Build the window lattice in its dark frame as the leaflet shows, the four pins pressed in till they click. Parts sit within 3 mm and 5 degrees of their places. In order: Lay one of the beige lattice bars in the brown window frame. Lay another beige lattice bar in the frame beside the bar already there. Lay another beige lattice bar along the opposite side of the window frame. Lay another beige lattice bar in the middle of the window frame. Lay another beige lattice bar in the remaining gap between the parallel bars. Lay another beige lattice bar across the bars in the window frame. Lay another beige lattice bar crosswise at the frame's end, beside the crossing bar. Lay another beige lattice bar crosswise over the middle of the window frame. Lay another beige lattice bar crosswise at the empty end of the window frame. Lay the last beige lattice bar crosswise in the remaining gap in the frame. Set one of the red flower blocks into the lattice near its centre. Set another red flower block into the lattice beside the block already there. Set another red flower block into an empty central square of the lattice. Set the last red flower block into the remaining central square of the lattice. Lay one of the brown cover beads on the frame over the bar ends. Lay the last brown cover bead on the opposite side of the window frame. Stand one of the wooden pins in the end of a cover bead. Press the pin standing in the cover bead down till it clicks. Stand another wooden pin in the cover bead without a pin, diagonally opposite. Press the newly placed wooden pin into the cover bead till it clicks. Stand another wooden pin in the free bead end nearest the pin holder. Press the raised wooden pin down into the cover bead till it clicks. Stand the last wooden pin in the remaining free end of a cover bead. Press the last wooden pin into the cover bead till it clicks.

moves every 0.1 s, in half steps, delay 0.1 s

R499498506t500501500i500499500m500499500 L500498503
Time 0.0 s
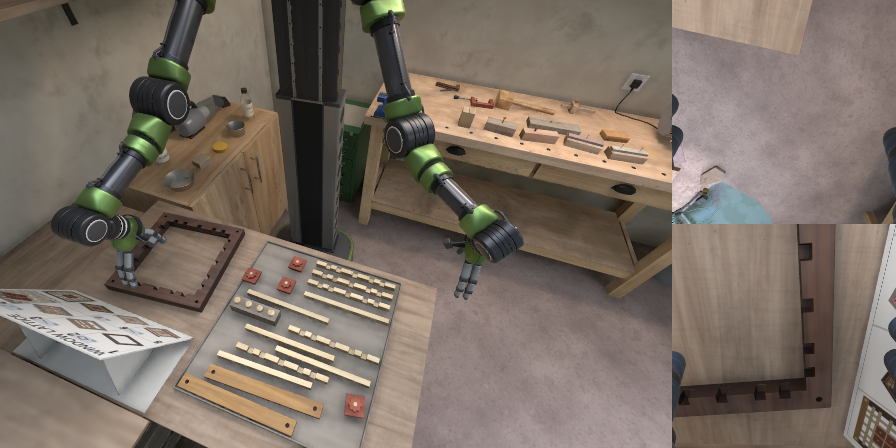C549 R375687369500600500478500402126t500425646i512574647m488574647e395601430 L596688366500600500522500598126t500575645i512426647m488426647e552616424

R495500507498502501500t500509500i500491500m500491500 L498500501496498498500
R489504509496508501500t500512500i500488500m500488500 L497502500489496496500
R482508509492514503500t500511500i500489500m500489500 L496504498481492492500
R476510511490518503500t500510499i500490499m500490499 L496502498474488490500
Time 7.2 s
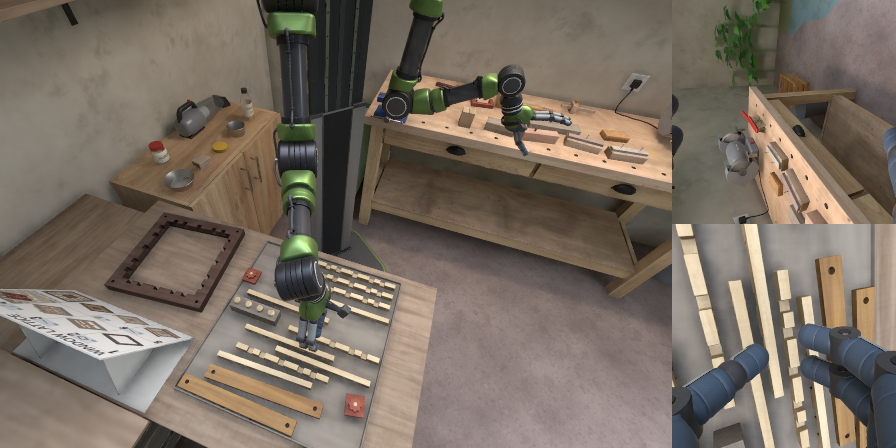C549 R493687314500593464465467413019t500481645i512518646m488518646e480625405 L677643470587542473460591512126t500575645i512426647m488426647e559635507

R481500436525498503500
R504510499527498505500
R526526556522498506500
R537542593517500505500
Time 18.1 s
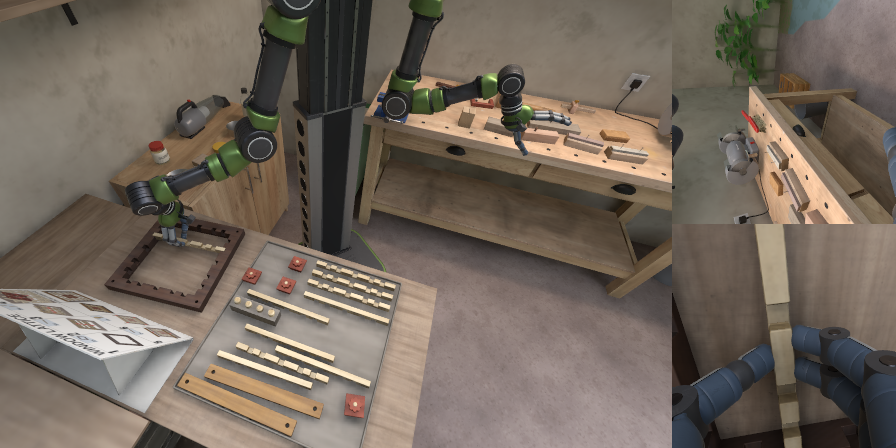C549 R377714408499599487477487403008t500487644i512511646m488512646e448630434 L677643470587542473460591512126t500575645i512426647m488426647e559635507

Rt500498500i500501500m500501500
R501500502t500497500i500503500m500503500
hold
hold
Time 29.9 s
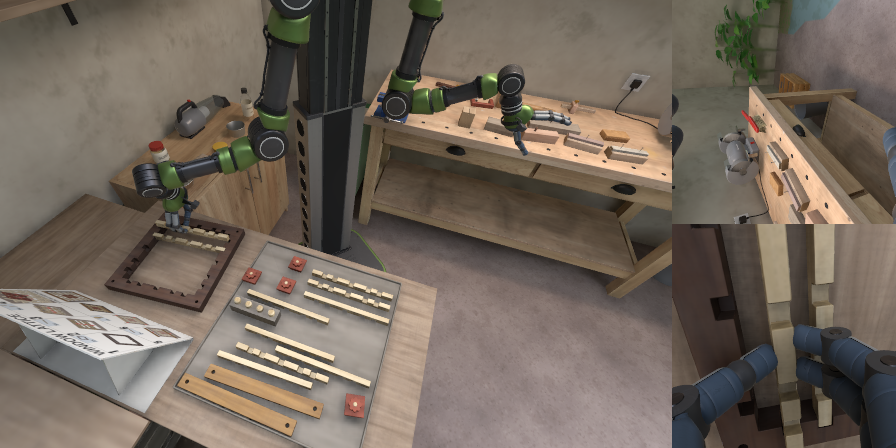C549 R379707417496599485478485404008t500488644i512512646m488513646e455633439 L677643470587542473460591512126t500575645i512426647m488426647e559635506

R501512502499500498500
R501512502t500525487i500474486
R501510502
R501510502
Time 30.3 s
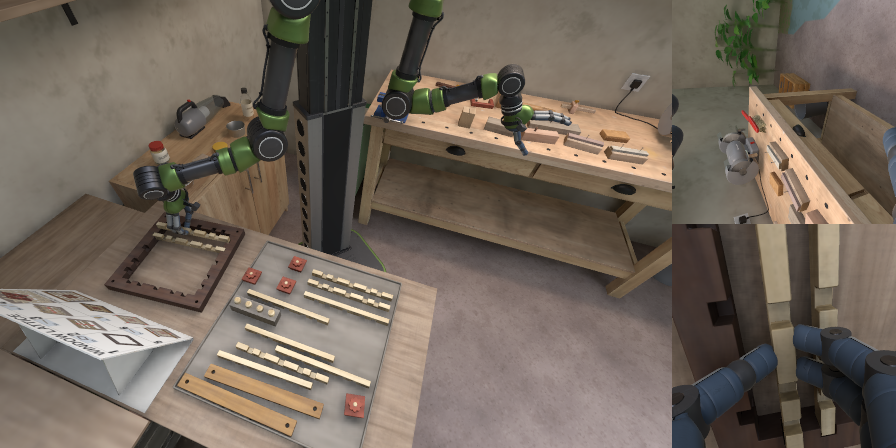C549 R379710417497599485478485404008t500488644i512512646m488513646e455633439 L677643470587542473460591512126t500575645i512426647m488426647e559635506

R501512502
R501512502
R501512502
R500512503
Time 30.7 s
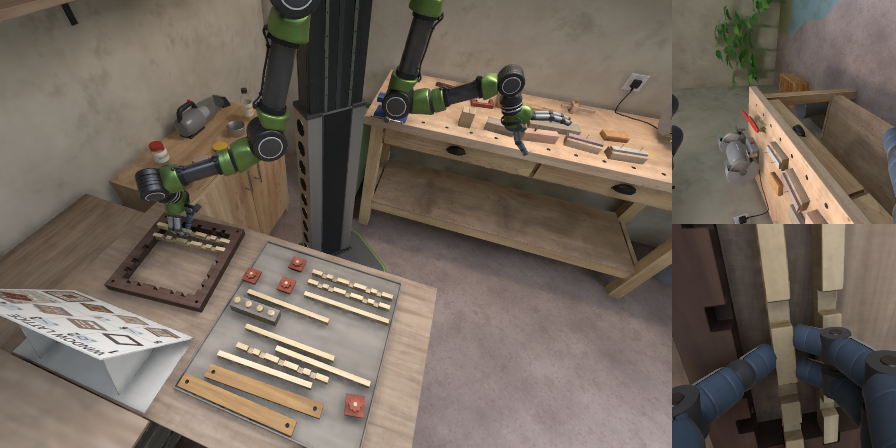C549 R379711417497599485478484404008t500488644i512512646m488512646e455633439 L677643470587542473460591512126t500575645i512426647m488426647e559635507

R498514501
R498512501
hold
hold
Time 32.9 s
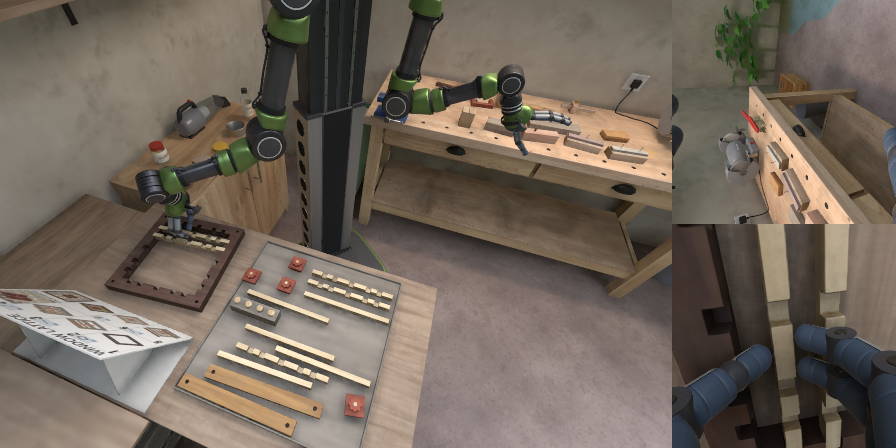C549 R379712417497599485478485404016t500483644i512515646m488516646e454633439 L677643470587542473460591512126t500575645i512426647m488426647e559635507

R510432464497502502500t500499501m500502501
R520432431494502505500
R533446403491502507500
R544466387488500507500
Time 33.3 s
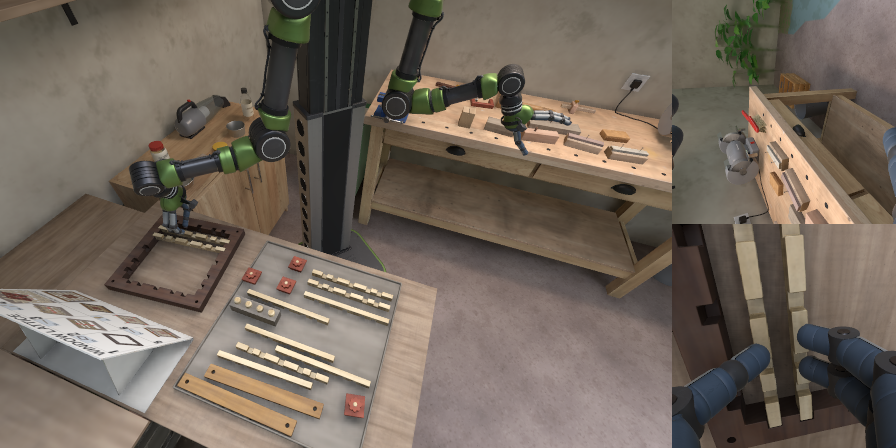C549 R380701411495598483477483404018t500482645i512517646m488517646e457633439 L677643470587541473460591512126t500575645i512426647m488426647e559635507

R553484383488502504500
R561494384488502504500
R567498387487502503500
R575500391487502503500
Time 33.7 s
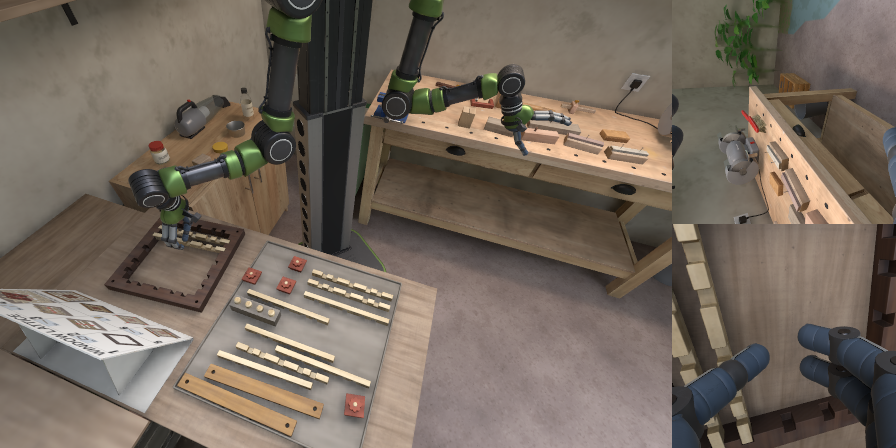C549 R389697391491597478477476406019t500482645i512517646m488517647e460634436 L677643470587542474460591512126t500575645i512426647m488426647e559635507

R581500396487502500500
R588500401489502499500
R594500409489502499500
R600500414490502497500
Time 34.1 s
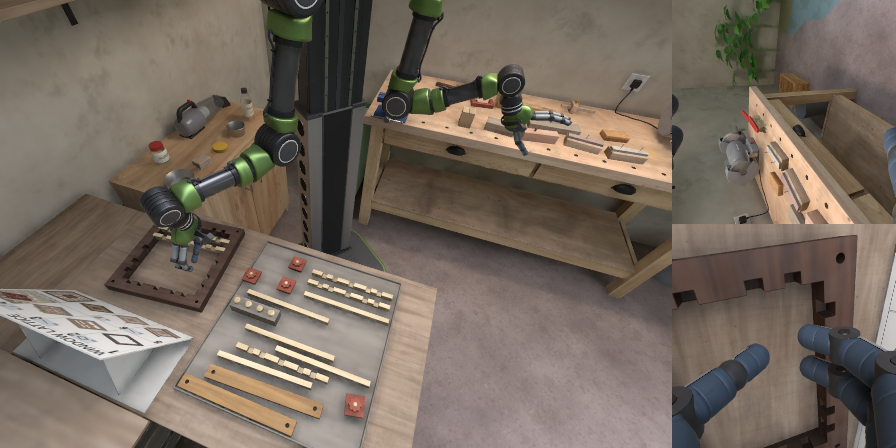C549 R402697372489595471476470408019t500482645i512517646m488517647e463634434 L677643470587542474460591512126t500575645i512426647m488426647e559635507

R606500422492504496500
R610498427491504495500
R615498436492502493500
R618498443494502492500
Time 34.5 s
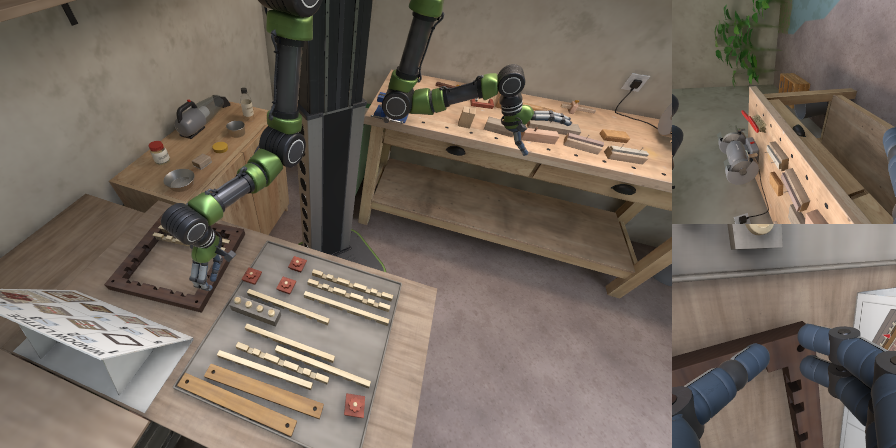C549 R420697358490594467474466410019t500482645i512517646m488517647e467634433 L677643470587542474460591512126t500575645i512426647m488426647e559635507

R621498451497502492500
R625500458497502492500
R629500467498502491500
R631500476498502491500
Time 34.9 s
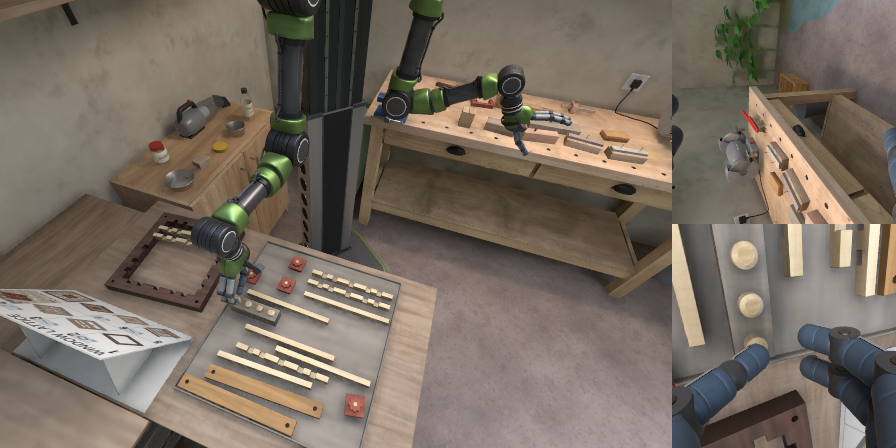C549 R442697348493593465471465411019t500482645i512517646m488517647e471634433 L677643470587542474460591512126t500575645i512426647m488426647e559635507

R631498486501502492500
R632498493503502490500
R632498503505502491500
R633498511505502491500
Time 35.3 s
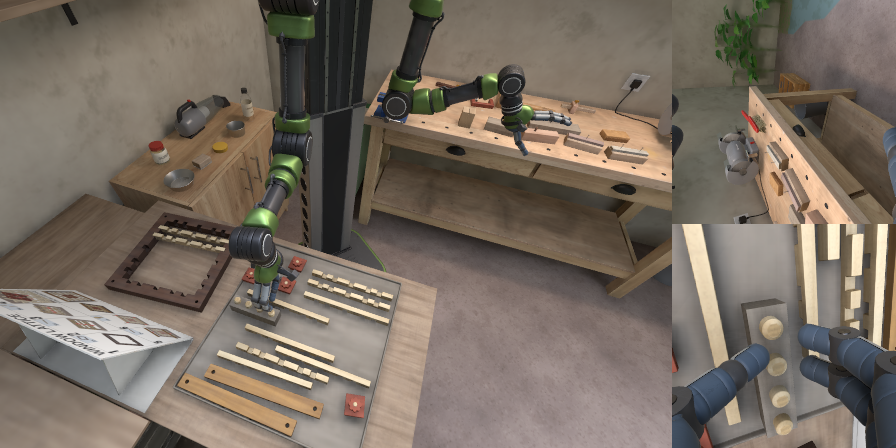C549 R465697345496594466468466411019t500482645i512517646m488517647e474634433 L677643470587542474460591512126t500575645i512426647m488426647e559635507

R630498520507500492500
R629498529508500491500
R628500537511500491500
R624500545511500491500
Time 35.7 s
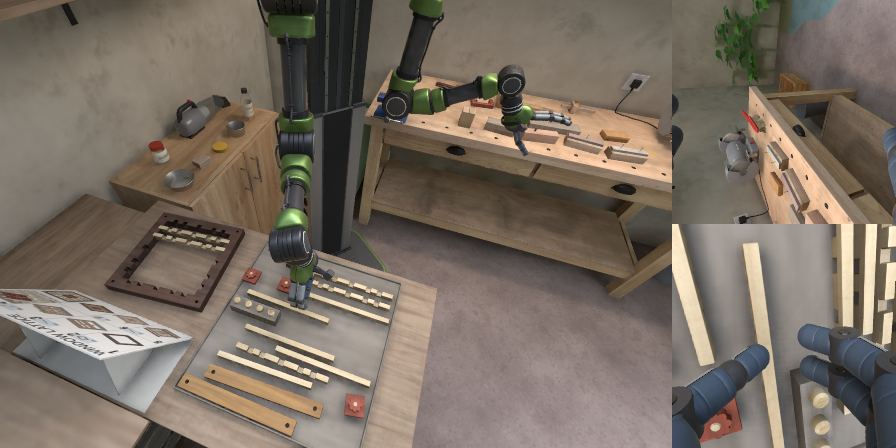C549 R488697347499595470466471410019t500482645i512517646m488517647e477635434 L677643470587542474460591512126t500575645i512426647m488426647e559635507

R620502553512500493500
R616504561513500495500
R609514565513498495500
R597526566515498496500
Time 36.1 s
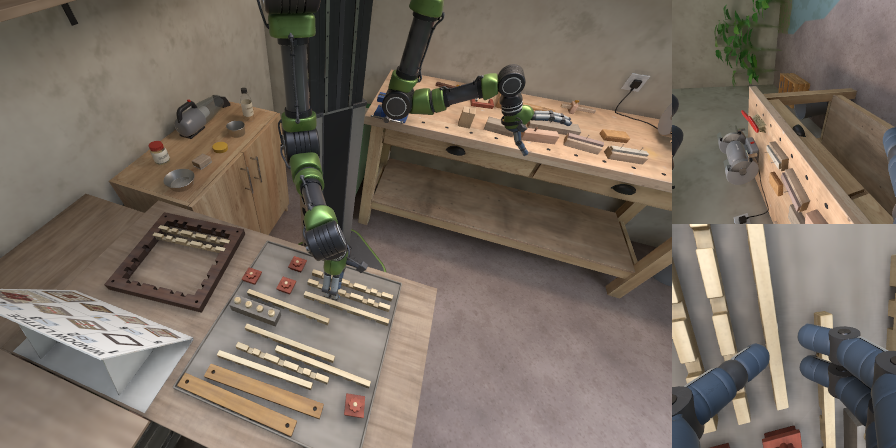C549 R509697356502597477465479409019t500482645i512517646m488517647e479635436 L677643470587542474460591512126t500575645i512426647m488426647e559635507

R578540558512498496500
R557548547509498498500
R535546531506500498500
R516534518
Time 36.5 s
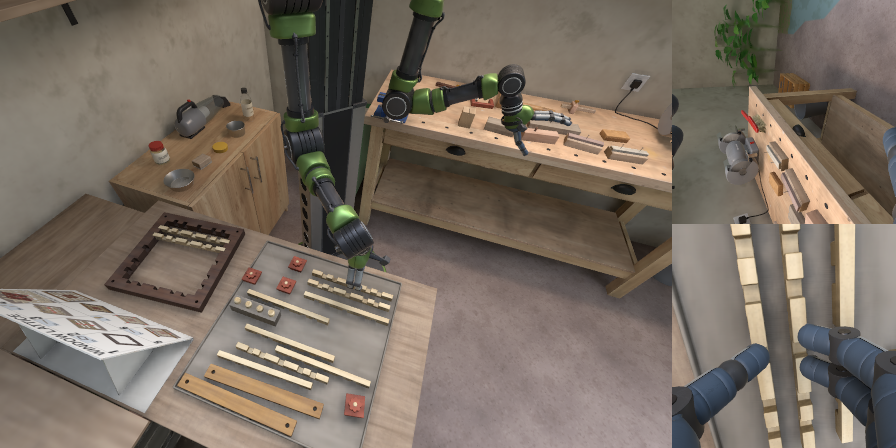C549 R524703366504599484466486407019t500482645i512517646m488517647e481635437 L677643470587542474460591512126t500575645i512426647m488426647e559635507

R506522508
hold
hold
hold
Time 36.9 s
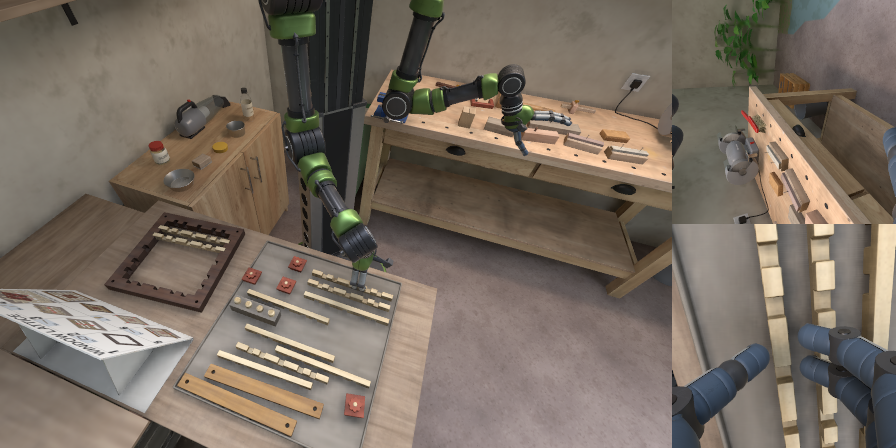C549 R527708368504599485466488407019t500482645i512517646m488517647e481635437 L677643470587542473460591512126t500575645i512426647m488426647e559635507

hold
R497506502
R497514502
R497522502
R498524501500498500500
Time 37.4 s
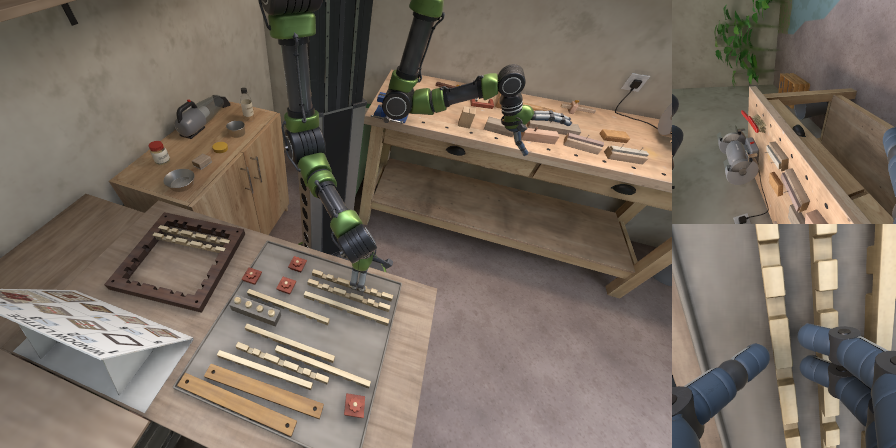C549 R527710369504599486466488407019t500482645i512517646m488517647e481635437 L677643470587542473460591512126t500575645i512426647m488426647e559635507

R498522501
R498518501
R498512501
R498508501
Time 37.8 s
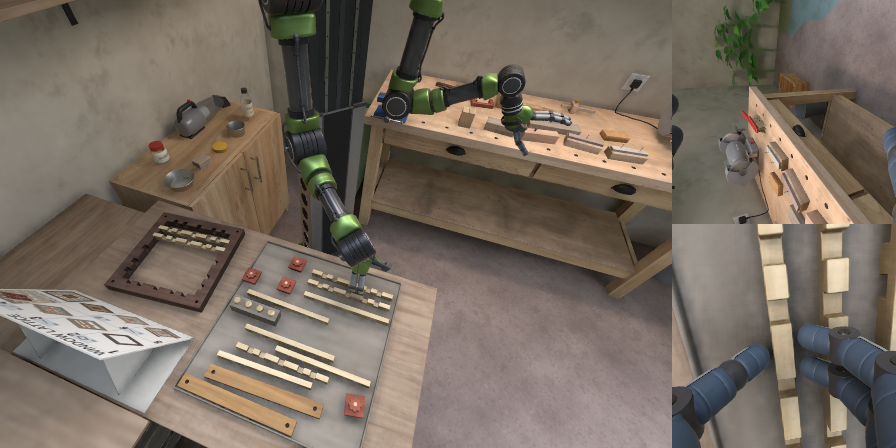C549 R526714369504599486467488407019t500482645i512517646m488517647e482635436 L677643470587542473460591512126t500575645i512426647m488426647e559635507

hold
hold
hold
Rt500504500i500497500m500496500
Rt500505500i500496500m500495500
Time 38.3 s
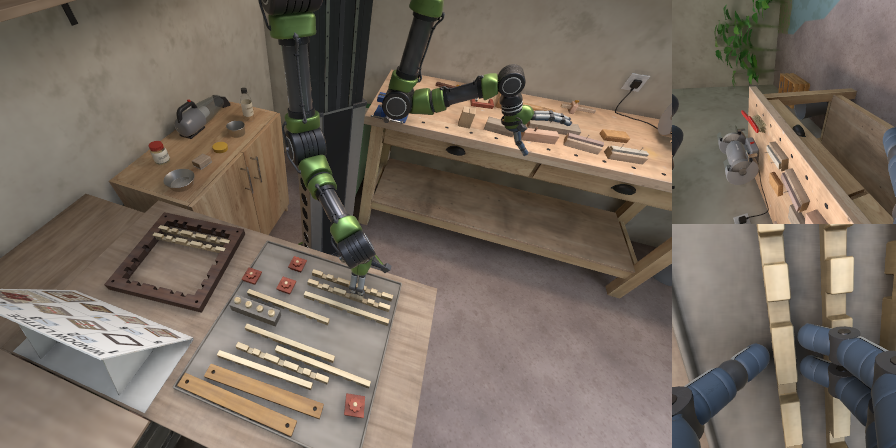C549 R526715369504599486467488407019t500482645i512517646m488517647e482635435 L677643470587542473460591512126t500575645i512426647m488426647e559635507

Rm500495500
Rt500505500i500496500m500494500
Rt500501500i500501500m500499500
Rt500512495i500492497m500490496
Rt500523487i500483492m500481490
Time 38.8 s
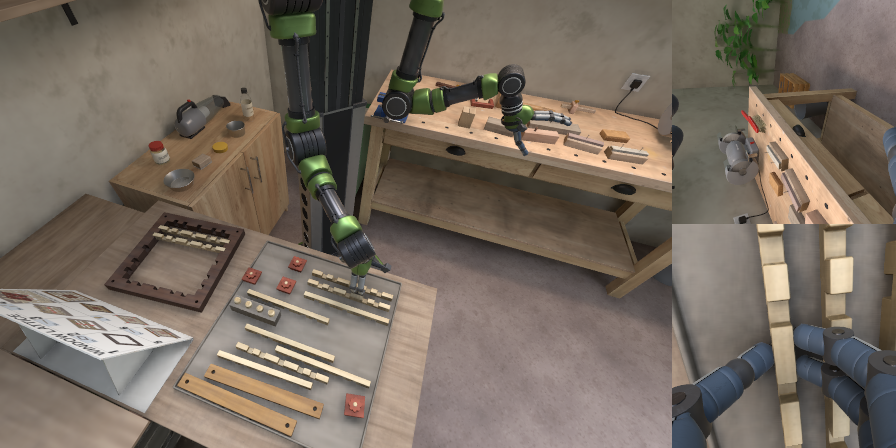C549 R526715369504599486467488407012t500486646i512515647m488514648e482635435 L677643470587542473460591512126t500575645i512426647m488426647e559635507

Rt500530481i500476488m500474486
Rm500475487
Rt500527483i500476488
Rt500527484
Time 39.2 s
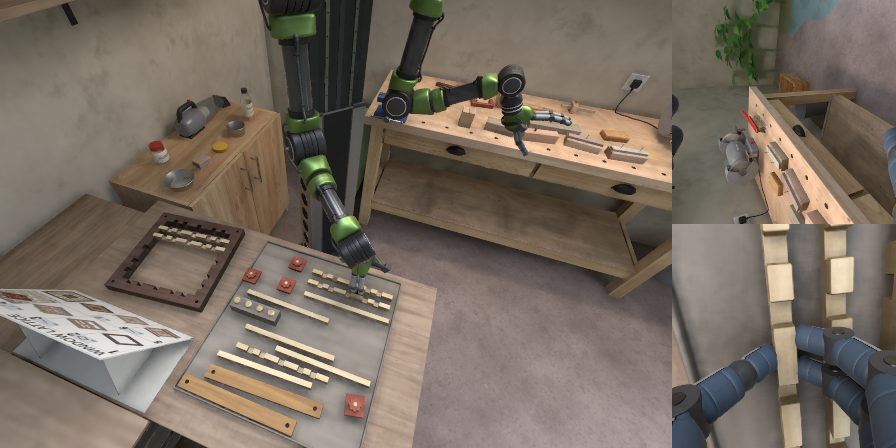C549 R526715369504599486467488407008t500489644i512514646m488513647e482635435 L677643470587542473460591512126t500575645i512426647m488426647e559635507

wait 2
R498486501
R498470501
R493446495
R485430487497500500500
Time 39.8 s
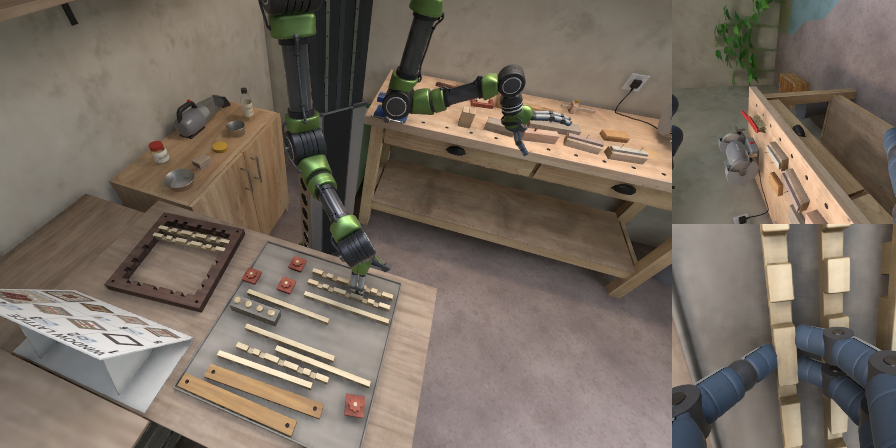C549 R526713369504599486467488407008t500489644i512514646m488513647e482635436 L677643470587542473460591512126t500575645i512426647m488426647e559635507

R466422466492500499500
R442424446486500498500
R422442429483500498500
R405464424482500499500
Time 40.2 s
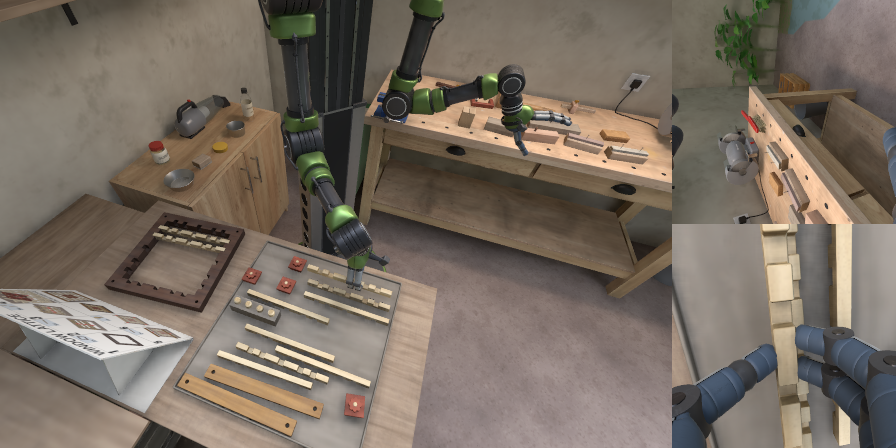C549 R522701363505598482467484407008t500489644i512514646m488513647e480635437 L677643470587542473460591512126t500575645i512426647m488426647e559635507

R395484425481498502500
R389494429480498503500
R384498436481498505500t500526485m500474487
R380500444482500506500
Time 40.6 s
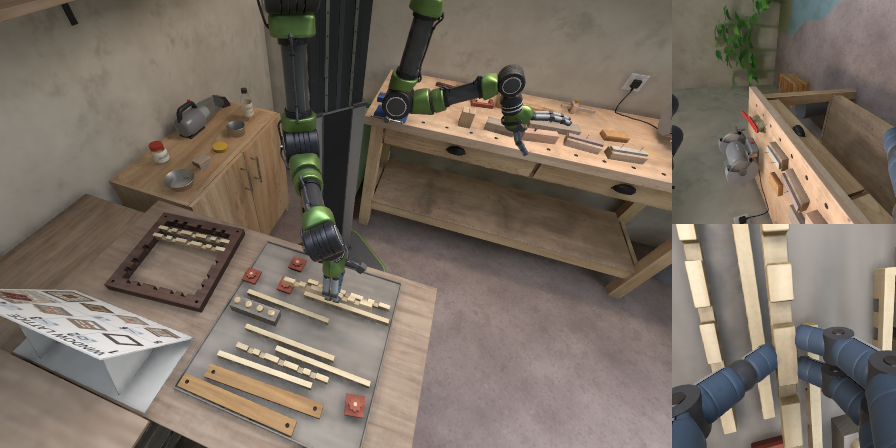C549 R505696350506596471467475409008t500489644i512514646m488513647e479635435 L677643470587542473460591512126t500575645i512426647m488426647e559635507

R376500452486498508500
R374500459487498510500
R370500467490498510500
R368500474490498510500
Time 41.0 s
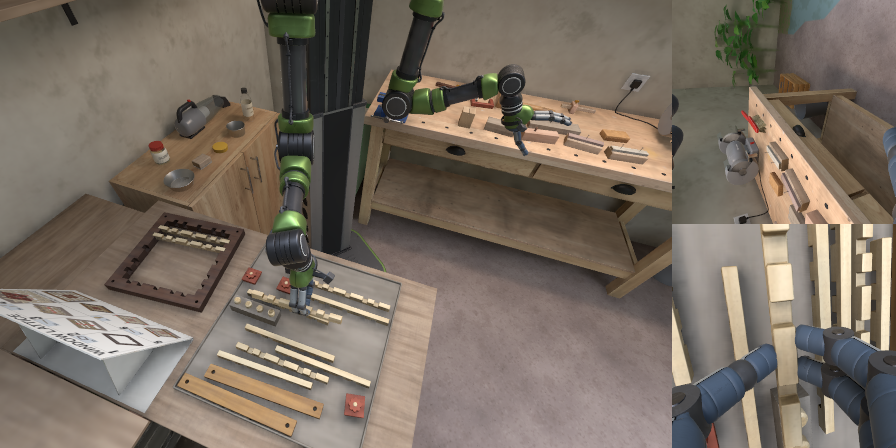C549 R484696340503593463469465411008t500489644i512514646m488513647e476634432 L677643470587542473460591512126t500575645i512426647m488426647e559635507

R368500484493498511500
R367498492496498511500
R367498502500498510500
R367498508503498510500
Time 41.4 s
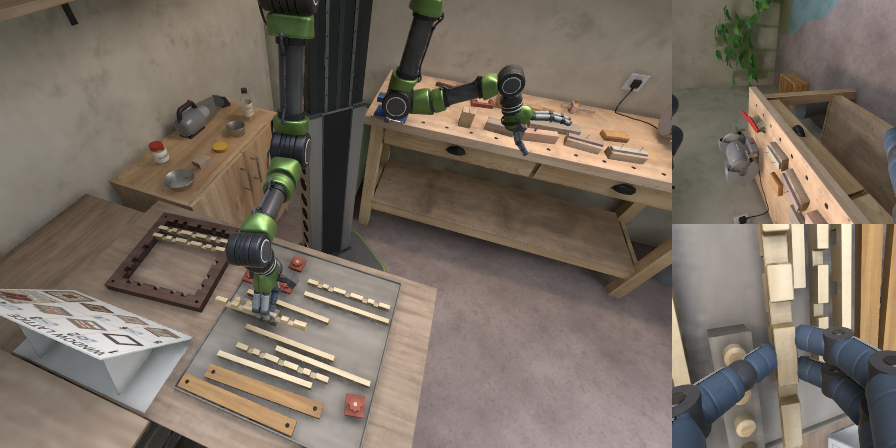C549 R461696336499591458472460413008t500489644i512514646m488513647e472634429 L677643470587542473460591512126t500575645i512426647m488426647e559635507

R368498517506498508500
R369500524508498507500
R371498533509498505500
R371498540511498504500
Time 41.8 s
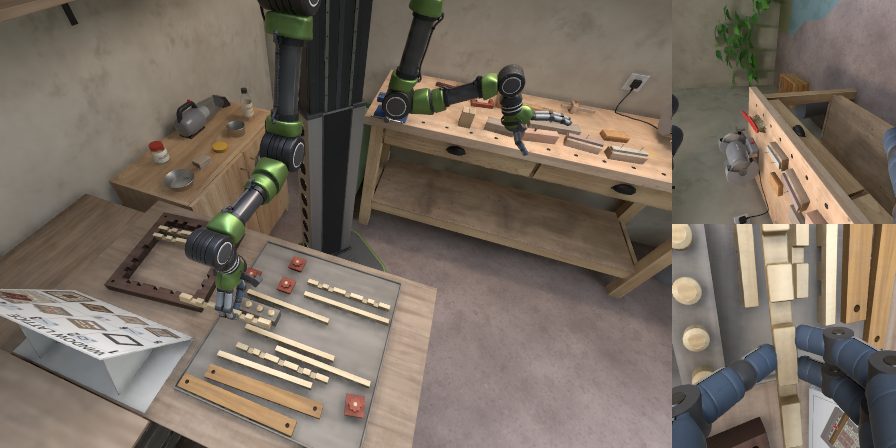C549 R437696338496592461476461411008t500489644i512514646m488513647e467632424 L677643470587542473460591512126t500575645i512426647m488426647e559635506

R375498547512498503500
R378496555514498502500
R381498562516500498500
R385498570515500496500
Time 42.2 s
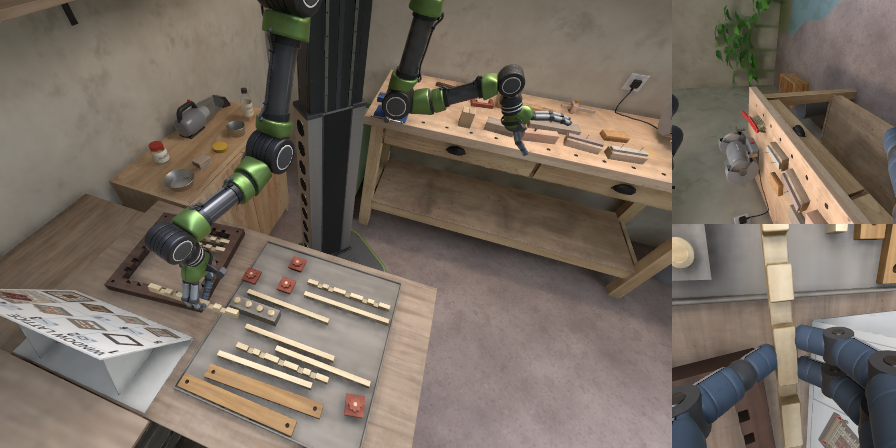C549 R415696345496594467477467408008t500489644i512514646m488513647e459630420 L677643470587542473460591512126t500575645i512426647m488426647e559635506

R388500575516498495500
R395506580517498492500
R405516580515498490500
R418530577514500492500t500525486i500475488m500474486
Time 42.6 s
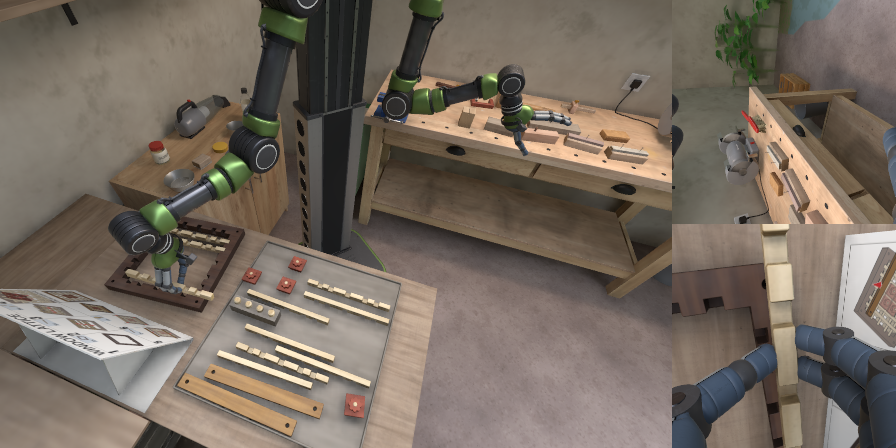C549 R395697357499597476477477405008t500489644i512514646m488513647e449626418 L677643470587542473460591512126t500575645i512426647m488426647e559635506

R438540564511500494500
R459544548506500495500
R478538527505500496500
R490526516
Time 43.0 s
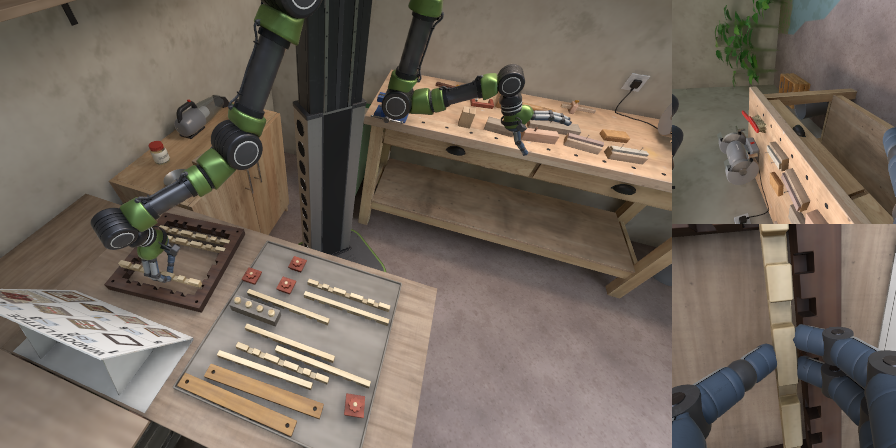C549 R383703369505598483477484404008t500488644i512513646m488513646e439622416 L677643470587541473460591512126t500575645i512426647m488426647e559635506

R498514507
hold
hold
hold
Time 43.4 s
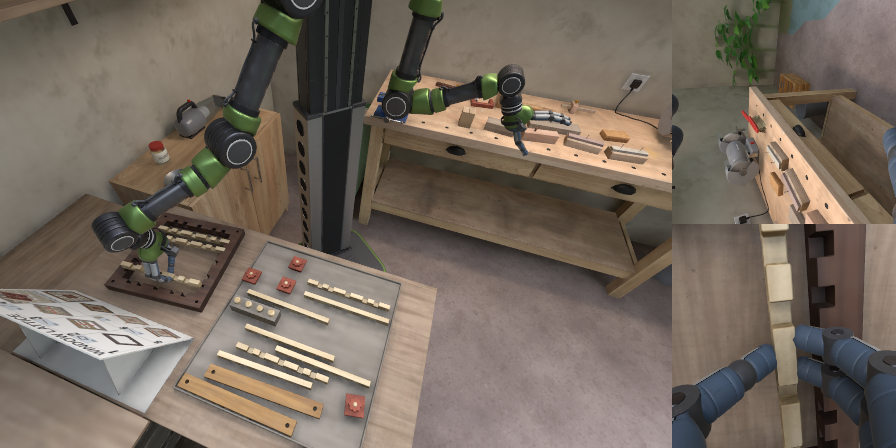C549 R382707370506599484476486404008t500488644i512513646m488513646e437621415 L677643470587542473460591512126t500575645i512426647m488426647e559635506

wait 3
R501496502
hold
hold
R502498503
hold
hold
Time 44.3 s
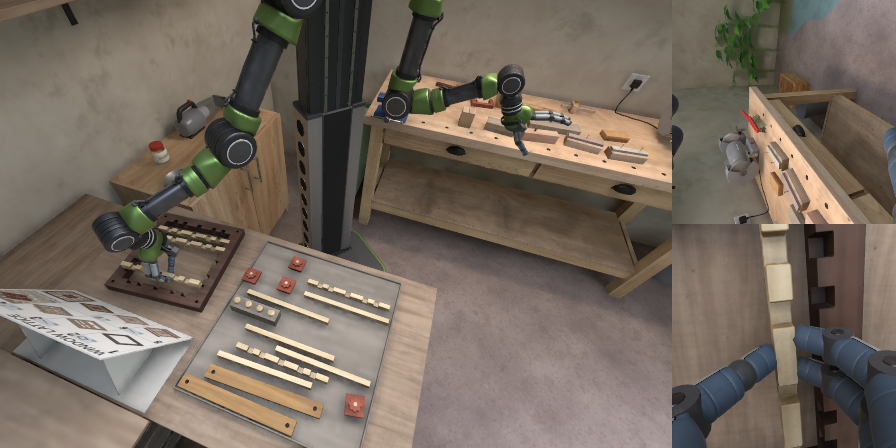C549 R382707370505599484476486404008t500488644i512513646m488513646e437621415 L677643470587542473460591512126t500575645i512426647m488426647e559635507

R501498502498498501500
R501500502497496500500
R503504500497496500500
R501508502
R501510502
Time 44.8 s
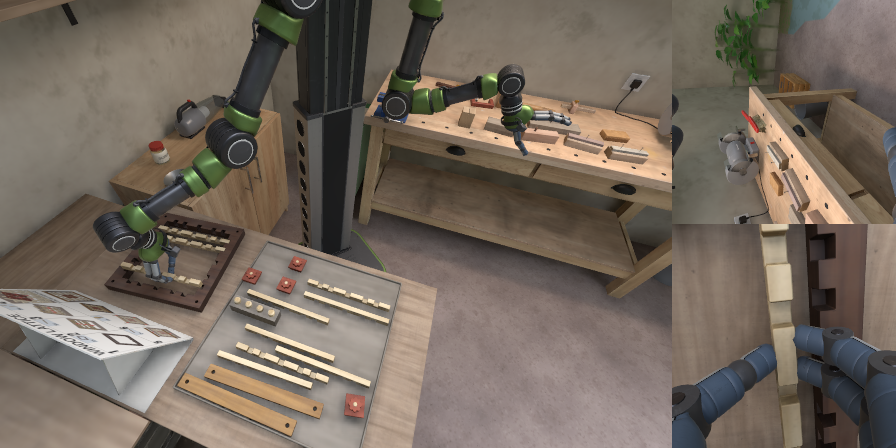C549 R382708370506598483478485404008t500488644i512513646m488513646e437621415 L677643470587542473460591512126t500575645i512426647m488426647e559635507

R502510503
R501510502
R501510502
R501510502
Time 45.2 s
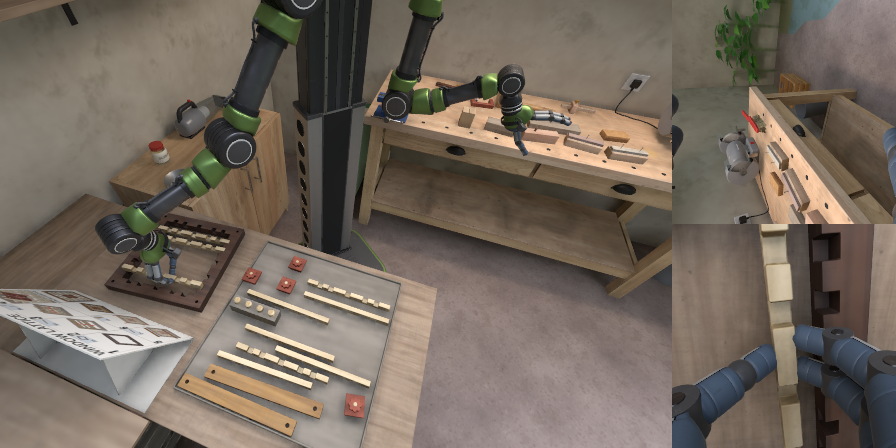C549 R382710370506598483478484404008t500488644i512513646m488513646e437620415 L677643470587542473460591512126t500575645i512426647m488426647e559635507

R500510503
R500510503
R500510503t500525487i500475487m500473485
R502510503
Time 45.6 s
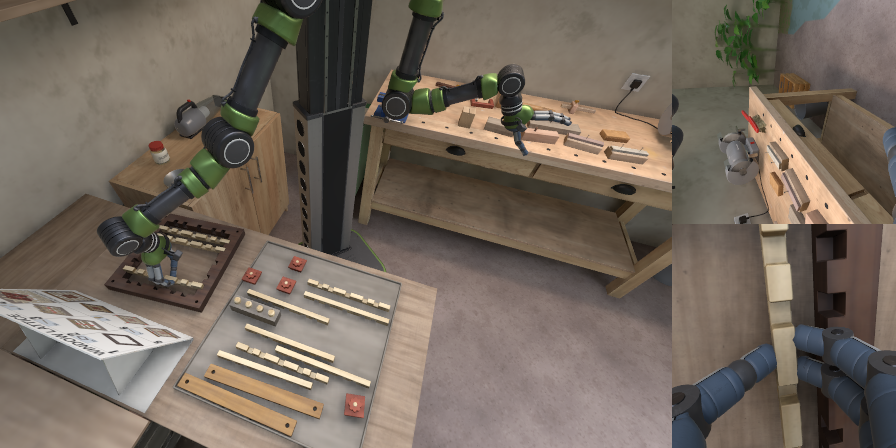C549 R382712370506598483478484404008t500488644i512513646m488513646e436619414 L677643470587542473460591512126t500575645i512426647m488426647e559635506

R501510502
R502508503
hold
hold
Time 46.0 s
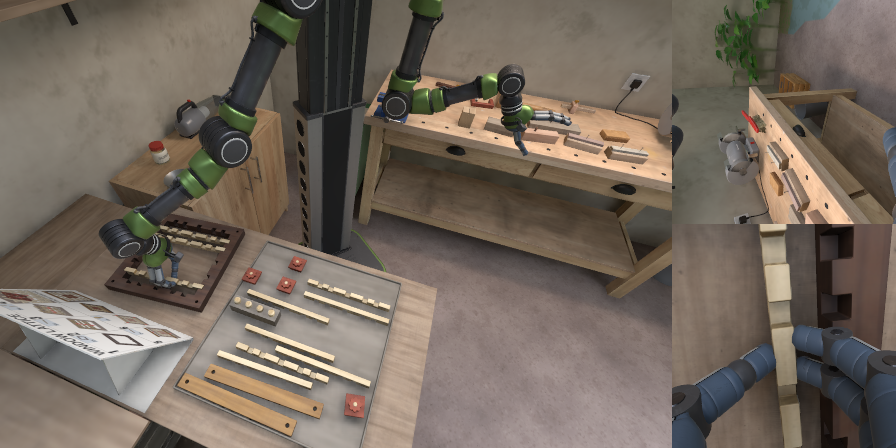C549 R382714370506598483478484404008t500488644i512513646m488512646e435618413 L677643470587542473460591512126t500575645i512426647m488426647e559635507

hold
Rt500514494i500487495m500486494
Rt500499500i500499500m500499500
Rt500498500i500501500m500501500
Rt500497500i500502500m500502500
Ri500502500m500502500
hold
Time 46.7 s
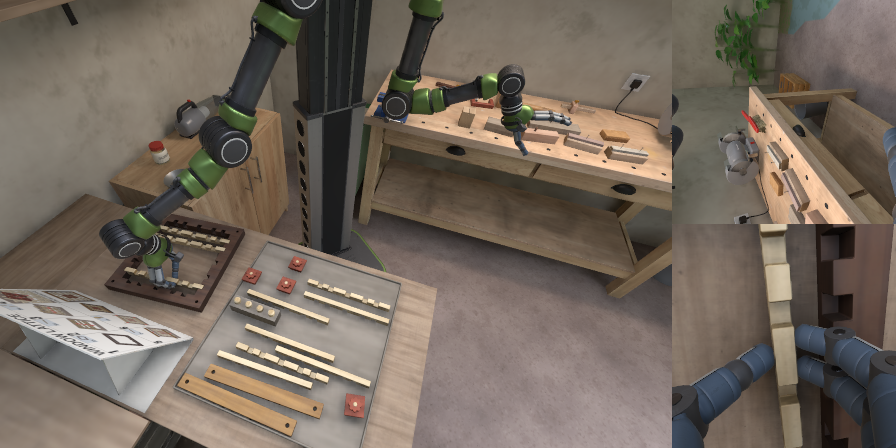C549 R382714370506598483478484404013t500485645i512515646m488515647e435618413 L677643470587542473460591512126t500575645i512426647m488426647e559635507

Ri500501499m500501499
hold
R498496501
R498492501
R501484502m500501500
R501472502t500498501i500500501m500501501
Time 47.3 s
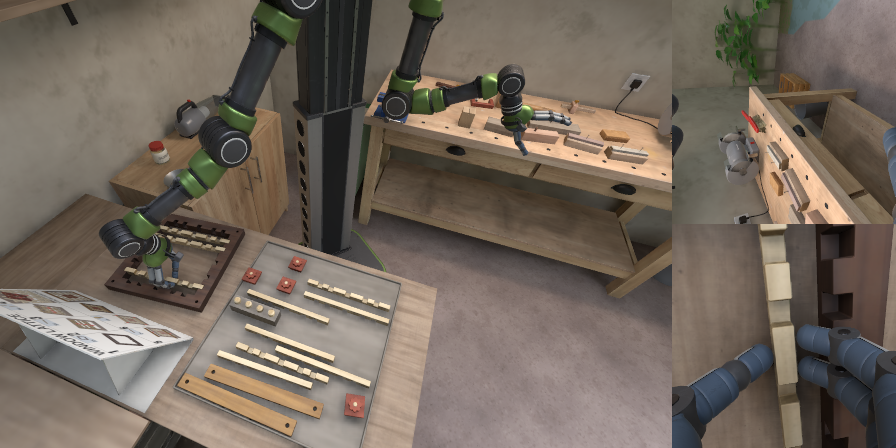C549 R382714370506598483478484404015t500484645i512517645m488516646e434618413 L677643470587542473460591512126t500575645i512426647m488426647e559635506

R506460495498500501500
R515450480t500497501i500501501m500501501
R531452455497500502500
R549464426497500502500
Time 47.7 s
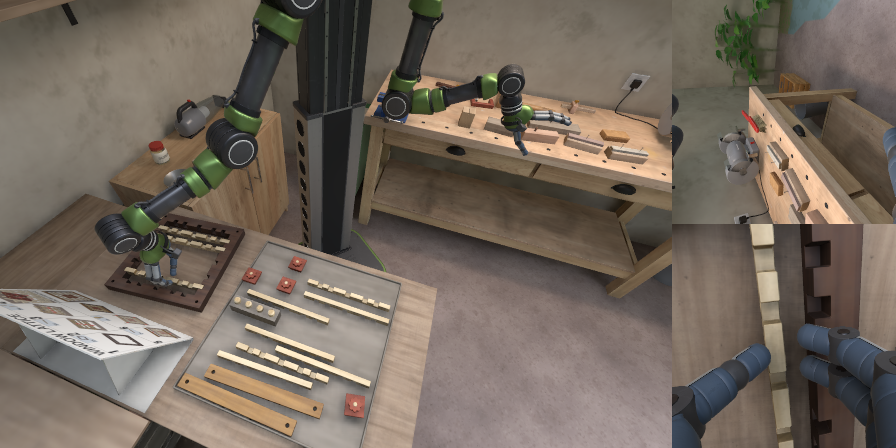C549 R383707368505598482478484404018t500482645i512517646m488517647e438621415 L677643470587542473460591512126t500575645i512426647m488426647e559635506

R563480405494502502500
R571490396494502502500
R578496396493502501500
R581498399493502501500
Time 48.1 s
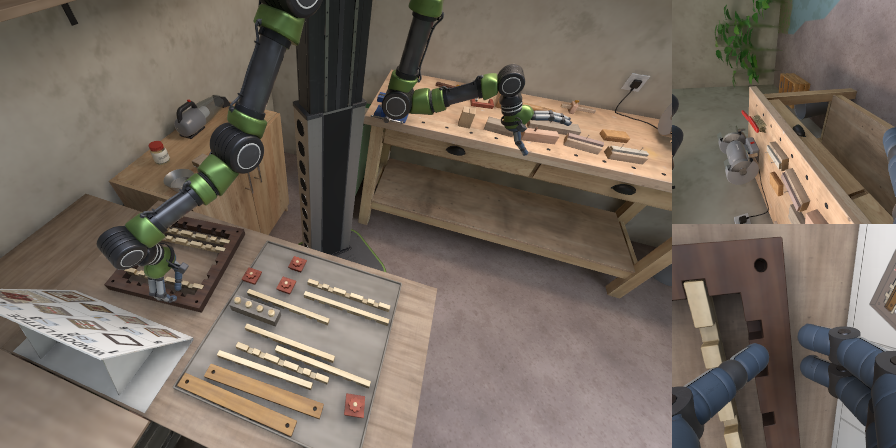C549 R394704352503598480478481404019t500481646i512517646m488518647e442621410 L677643470587542474460591512126t500575645i512426647m488426647e559635507

R586498402493502501500
R590496407492502499500
R596498415493502498500
R600498420493504498500
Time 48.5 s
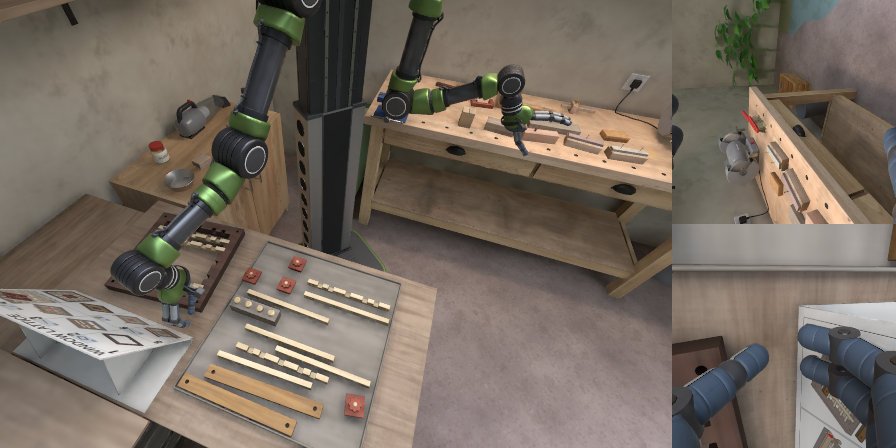C549 R409704334503597476477477405019t500481646i512517646m488518647e446618402 L677643470587542474460591512126t500575645i512426647m488426647e559635507

R607498429495504497500
R613498437493504495500
R619496448495502494500
R623496462495502494500
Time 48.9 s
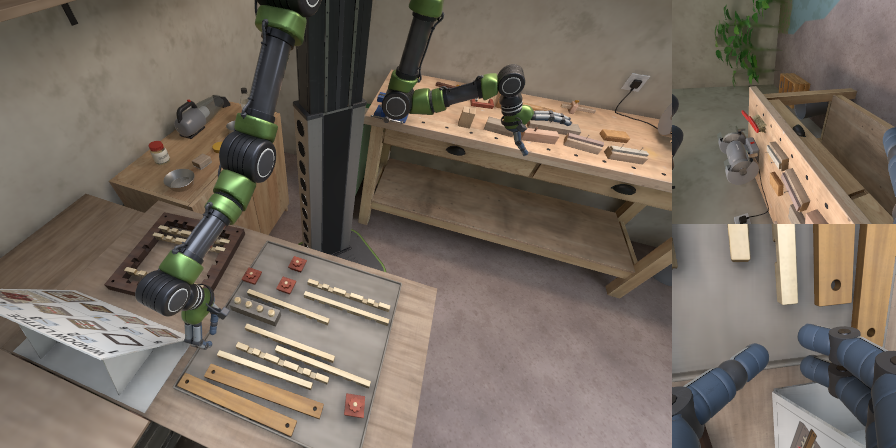C549 R428704322504596473474475407019t500481646i512517646m488518647e452616396 L677643470587542474460591512126t500575645i512426647m488426647e559635507

R626496480498502494500
R630498497499504493500
R629498513499504493500
R627498530501502492500
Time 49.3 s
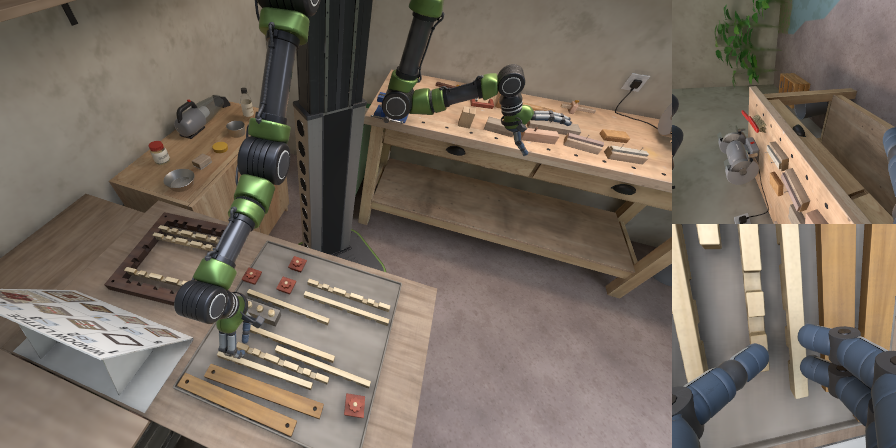C549 R450704318506596472471475407019t500481646i512517646m488518647e461619396 L677643470587542474460591512126t500575645i512426647m488426647e559635507

R623498544501502492500
R618498557502502493500
R613498567503502495500
R609498575505502493500
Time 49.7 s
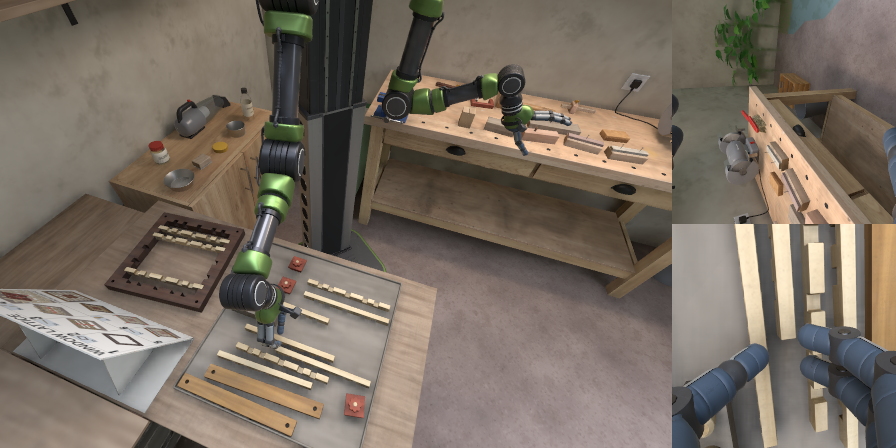C549 R472704325509596473469477408019t500481646i512517646m488518647e470626406 L677643470587542474460591512126t500575645i512426647m488426647e559635507

R604498581505502493500
R599500588508502494500
R594500591506502495500
R590500595508502497500
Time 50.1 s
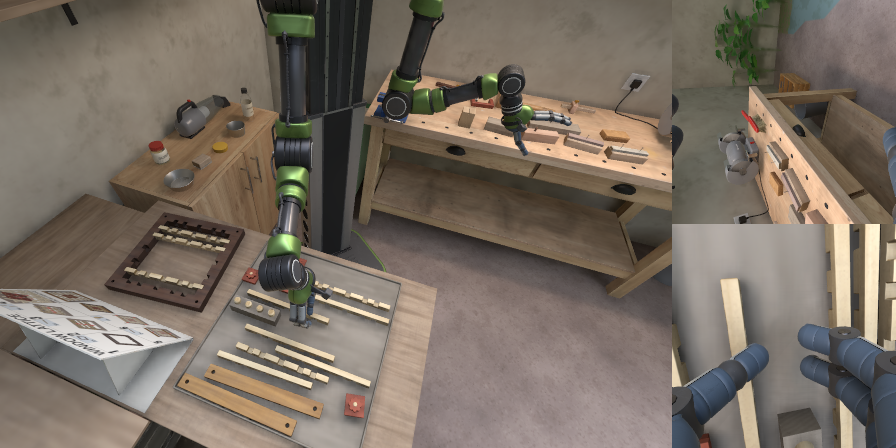C549 R490704339512597476467481407019t500481646i512517646m488518647e476631420 L677643470587542474460591512126t500575645i512426647m488426647e559635507

R584502597508502497500
R577504595509502498500
R565512583
R551518569506502498500
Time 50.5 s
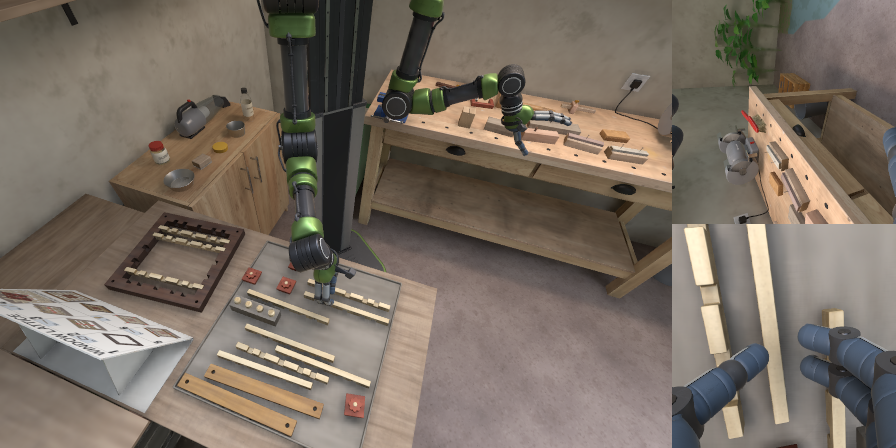C549 R504704356512597481466486407019t500481646i512517646m488518647e478635433 L677643470587542474460591512126t500575645i512426647m488426647e559635507

R535524548
R521522530
R510516515502500499500
R502508506
